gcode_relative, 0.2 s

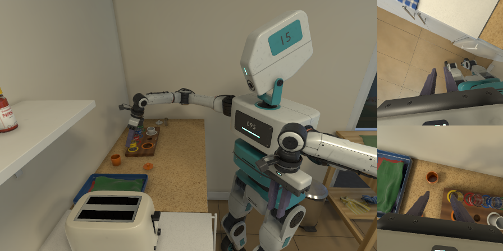R 541 -516 124, 31 -17 -93, -48 -87 0, 69. L 289 269 198, 0 0 -100, -1 -100 0, 24. Base. Camera 741 542 729, -43 -78 -45, -87 49 -3

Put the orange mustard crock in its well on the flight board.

T1 G91 G1 X30.5 Y6.3 Z-5.9 A0.2 B-0.5 C1.3 S68.6
